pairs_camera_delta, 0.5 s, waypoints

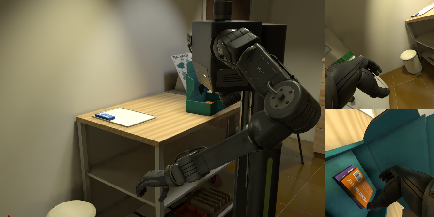R 261 -86 1917, 25 77 58, -82 -15 56, 67, tips 12 0 105, 17 79 105, 3 79 105, -10 79 102, -23 80 90. L -31 260 998, -18 84 51, 88 37 -29, 44, tips 13 -11 105, 18 -68 105, 3 -68 106, -10 -68 102, -23 -69 92. Base. Camera 1339, -1 -96 -27

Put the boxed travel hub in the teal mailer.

R: position x=-2 y=-165 z=-48 rotation rx=+32.5 ry=+1.5 rz=-6.7 grip=-1 thumb thumb_x=+0 thumb_y=+0 thumb_z=+0 index index_x=+0 index_y=+0 index_z=+0 middle middle_x=+0 middle_y=+0 middle_z=+0 ring ring_x=+0 ring_y=+0 ring_z=+0 little little_x=+0 little_y=+0 little_z=+0 | L: position x=+0 y=+0 z=+0 rotation rx=-0.1 ry=+0.0 rz=+0.0 grip=+1 thumb thumb_x=+0 thumb_y=+0 thumb_z=+0 index index_x=+0 index_y=+0 index_z=+0 middle middle_x=+0 middle_y=+0 middle_z=+0 ring ring_x=+0 ring_y=+0 ring_z=+0 little little_x=+0 little_y=+0 little_z=+0 | base forward=+0 left=+0 turn_left=+0.0
